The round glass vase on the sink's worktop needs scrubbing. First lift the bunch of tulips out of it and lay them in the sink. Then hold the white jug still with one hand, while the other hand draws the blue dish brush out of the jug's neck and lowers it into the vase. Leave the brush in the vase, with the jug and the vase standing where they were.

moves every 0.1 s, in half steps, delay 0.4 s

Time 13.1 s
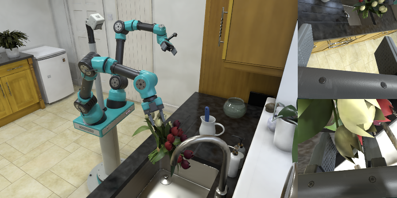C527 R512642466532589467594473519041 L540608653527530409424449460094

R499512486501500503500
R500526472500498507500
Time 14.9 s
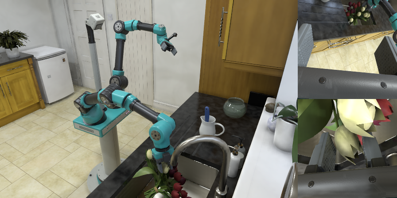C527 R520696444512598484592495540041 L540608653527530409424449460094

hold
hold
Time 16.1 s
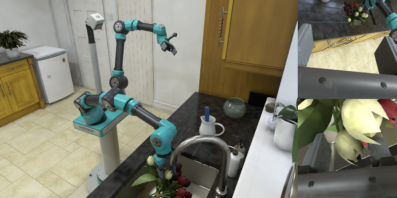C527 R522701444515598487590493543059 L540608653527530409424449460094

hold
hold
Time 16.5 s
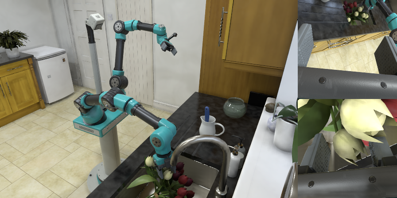C527 R522701444515598487590493543059 L540608653527530409424449460094

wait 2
R496482502 L504508489499500497500
R494462506 L509516477498500496500
R494438510499502497500 L515526463497500493500
R494424517504504493500 L523534451496500491500
R502434532512514484500 L527542439495500490500
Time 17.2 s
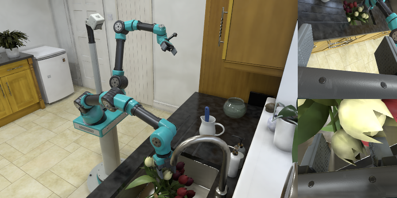C527 R522701444514598487590493543059 L541608652527530409424449460094

R513458545520524475500 L528546433495500490500
R520474552526530469500 L527548432496500488500
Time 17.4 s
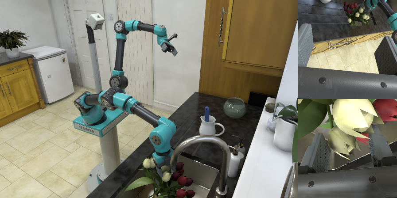C527 R521696445515598486590492543059 L542610649528528408423450461094

R523478551528532465500 L525546431496500488500
R526482553527532463500 L526546429496500488500
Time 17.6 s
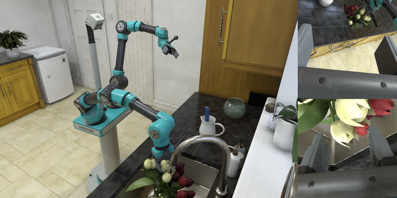C527 R520686448520597489591485538059 L545615641529525408420453462094

R528482554529532464500 L527548428496500488500
R527482551528532465500 L525546431496500488500
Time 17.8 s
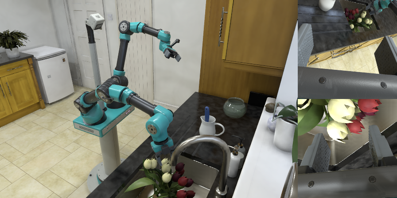C527 R523683454530595496592472526059 L548621634530522407418456463094

R527484551528534465500 L526546429497498489500
R529482552528534465500 L526546429497498489500
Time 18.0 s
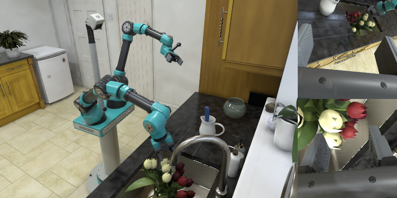C527 R525682458539592500591461515059 L550624628531520407417458463094

R530484551529534466500 L525546431496498488500
R529482552529536466500 L525546431496498488500
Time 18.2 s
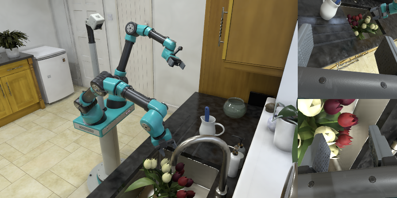C527 R528679465554584504584446496059 L554631618532517407415462464094

R531480554528536468500 L526546429497496489500
R532480552527536470500 L523546430497496486500
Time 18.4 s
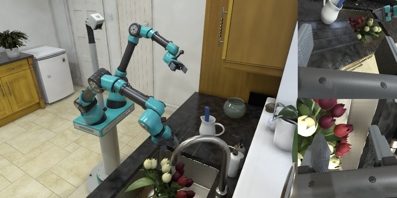C527 R531677471565576505575438479059 L557636610533515407413466464094

R531480549527536470497 L523546430497496486500
R531478549528538473500 L522544432496496488500
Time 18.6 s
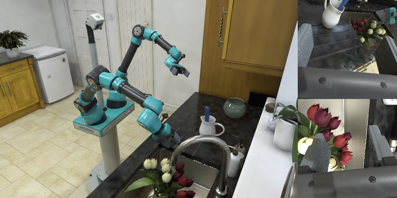C527 R535675477574567503563432462059 L560641603534512407412469464094

R533474550531540476500 L522546429496496488500
R533470550529540478500 L522548429497494486500
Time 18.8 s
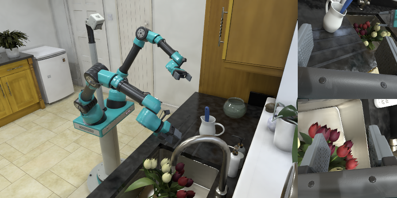C527 R537673481580560501553431450059 L562645597536510407412472463094

R535470547530540481500 L520548428497494486500
R537468548533540485500 L519548430497494486500
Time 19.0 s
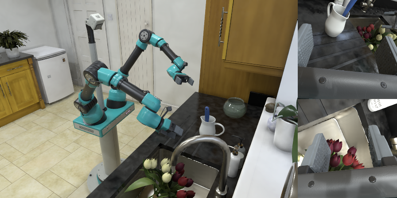C527 R541671488586550493533433433056 L565651587538506408411477462094

R535470547532538486500 L519546434496494488500
R524478533524528491500 L513532452496494491500
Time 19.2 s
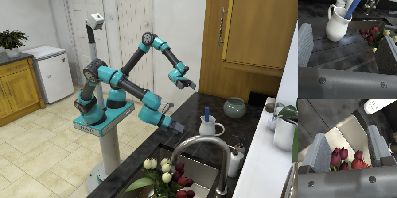C527 R544668492588545487521438425056 L567655581539504408410480461094

R515486518515516495500 L508520472497496493500
R514486511511512497500 L505512480499498495500
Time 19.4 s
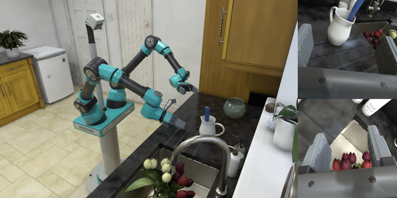C527 R549664499588541476501449414056 L570661571542501409410485458094

R513486510510510499500 L504514481499498497500
R512488512512510500500 L502514480499498497500
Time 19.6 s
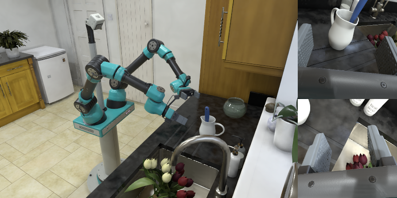C527 R551662502587541471491456410056 L571665567544498410411487457094

R510488511510510499500 L505512480498498496500
R513488513513512498500 L505516475499498495500
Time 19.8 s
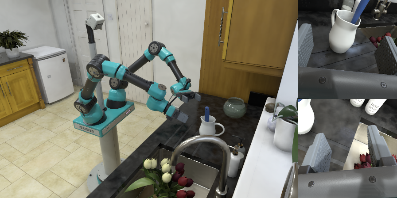C527 R552661504586541468485461409056 L572667564545496411411489456094

R527476521524522496500 L509530458498494492500
R538466530535532496500 L513540440496492488500
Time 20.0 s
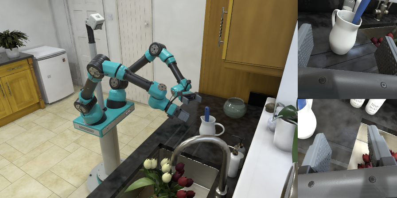C527 R554659505584542466481465408056 L572668562545496411411490455094

R545462534540534499500 L514544438496492488500
R545460530542534500500 L511538446497492489500
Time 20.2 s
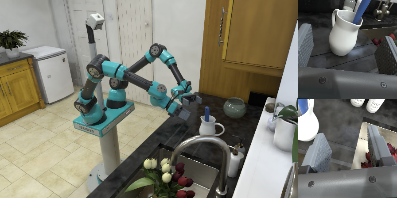C527 R555658507583543464477468408056 L573669560546495411411491455094

R548464524542532500500 L508528460498494492500
R549468520541528501500 L507520474499496495500
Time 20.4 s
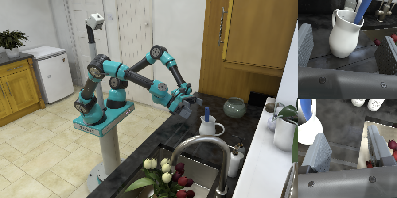C527 R559654510579547460464482408056 L575674552548491413413495452094

R543476514536522503500 L503510488499496497500
R533484508529518501500
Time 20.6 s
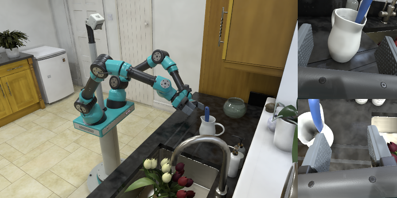C527 R563651513575552459455493411056 L576678548550489414413497450094

R523490504521514501500
R517494503513508498500
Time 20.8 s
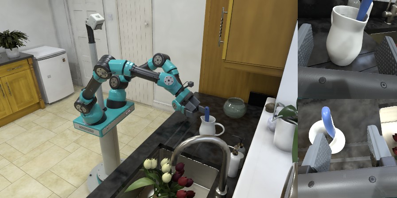C527 R568647515569559459445507417056 L577680544551487415414499448094

R510496503505504499500
hold
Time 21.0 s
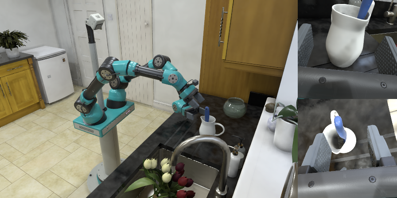C527 R573644517565566463437519424056 L577681543552486416415500447094

R500498500500500500500
hold
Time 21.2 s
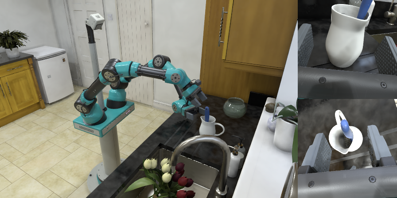C527 R575643517564568464435522427056 L577681543552486416415500447094

R500504500 L501500498
R505518499500498500500 L505504487
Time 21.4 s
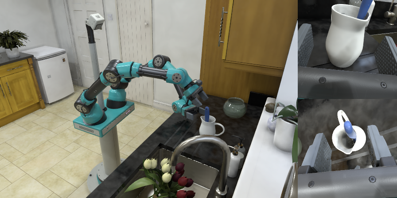C527 R576643518563568464434523428056 L577681543552486416415500447094

R513534498500496500500 L510510471
R521546496500496500500 L513512459
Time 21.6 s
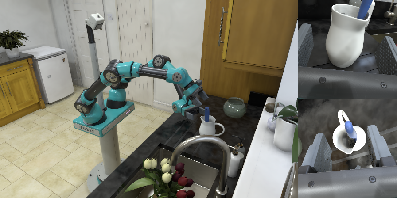C527 R576643518563569464434523428056 L577681543552486416415500447094

R526548492500496500500 L516508454
R527544486 L518504455
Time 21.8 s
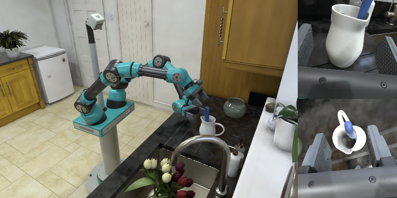C527 R576644518564569464435523428056 L577681542552486416415500447094

R527538486 L522498460
R526530488 L523494462
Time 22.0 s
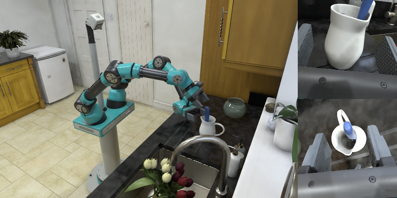C527 R578648517564569465436523427056 L578683538552486416415500447094

R523524488 L522496464
R513512494 L519494469
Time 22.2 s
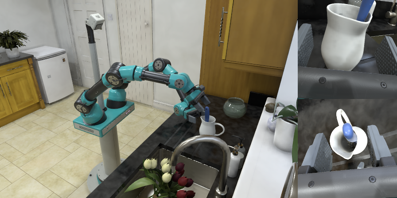C527 R581653516564569466437523426056 L580683533552486416415500447094

R504504498 L515496474
L507496485
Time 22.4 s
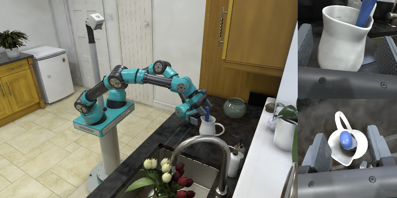C527 R584658514564569466437523426056 L584683528552486416415500447094

L503500495
hold
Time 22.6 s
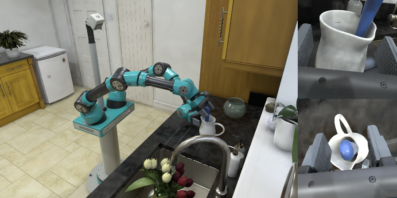C527 R586659514564569466437523426056 L586682524552486416415500447094

R500502500500500500460 L500500500500500500460
R500500500500500500460 L500500500500500500460
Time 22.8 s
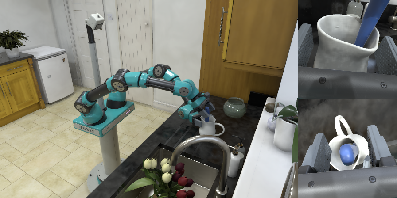C527 R586659513565569466437523426056 L587682523552486416415500447094

R500500500500500500460 L500500500500500500460
R500500500500500500460 L500500500500500500460
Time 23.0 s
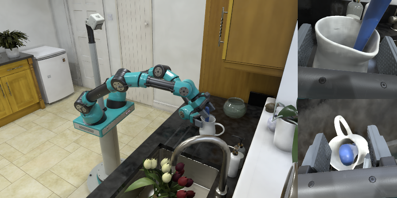C527 R586659514565569466437523426056 L587682522552486416415500447094

R500500500500500500467 L500500500500502500490
L500500500500502500490
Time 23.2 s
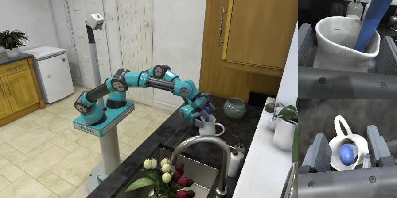C527 R586659513565569466437523426042 L587682522552486416415500447084

L500500500500500500490
hold
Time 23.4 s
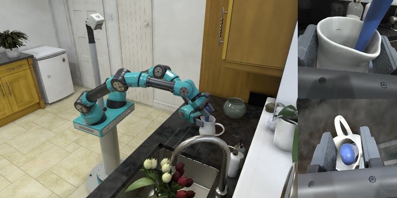C527 R586659514565569466437523426024 L587682522552486416415500447079

hold
hold
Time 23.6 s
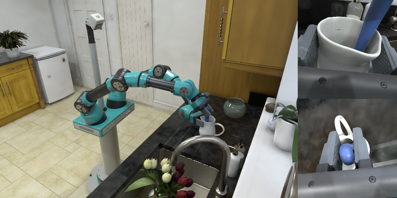C527 R586659514565569466437523426016 L587682522552486416415500448079

R499482497
R498464492
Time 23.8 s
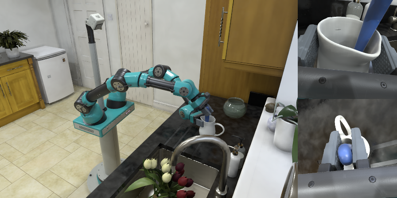C527 R586659514565569466437523426015 L587682522552486416415500448079

R497448489
R500440488
R501432491
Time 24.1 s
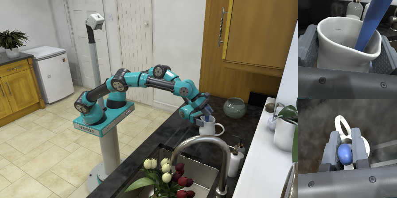C527 R586658513564569466437523426015 L587682522552486416415500448079

R500432496
R500434500
